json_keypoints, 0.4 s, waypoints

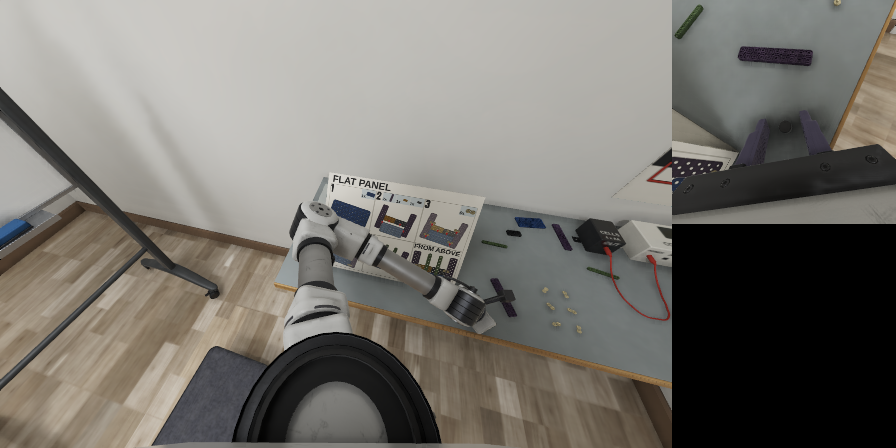R 503 -395 17, 26 -57 -78, -91 -40 -1, 42. Base. Camera 248 0 687, 65 0 -76, 0 -100 0
{"arm": {"points": [471.6, -327.0, 111.1, 531.5, -382.5, 17.8, 474.8, -407.6, 16.9]}, "base": [0.0, 0.0, 0.000]}

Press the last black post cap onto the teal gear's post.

{"arm": {"points": [471.6, -327.2, 110.8, 512.2, -391.2, 17.3, 493.9, -399.3, 17.0]}, "base": [0.2, 0.0, 0.000]}
